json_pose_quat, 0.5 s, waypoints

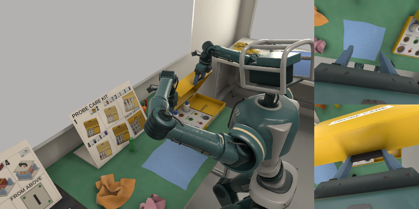R 461 -258 1054, 19 0 -98, 1 -100 1, 80. L 417 139 1045, 1 -1 -100, 0 -100 1, 69. Base. Camera -109 931 1753, 49 -67 -56, -81 -59 0
{"right": {"position": [0.461, -0.258, 1.054], "rotation": [0.002, 0.996, 0.003, 0.094], "gripper": 0.080}, "left": {"position": [0.417, 0.139, 1.045], "rotation": [0.004, 1.000, -0.002, 0.006], "gripper": 0.069}, "base": [0.000, 0.000, 0.000]}

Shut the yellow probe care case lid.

{"right": {"position": [0.422, -0.261, 1.028], "rotation": [0.004, 0.996, 0.008, 0.091], "gripper": 0.078}, "left": {"position": [0.417, 0.138, 1.045]}}
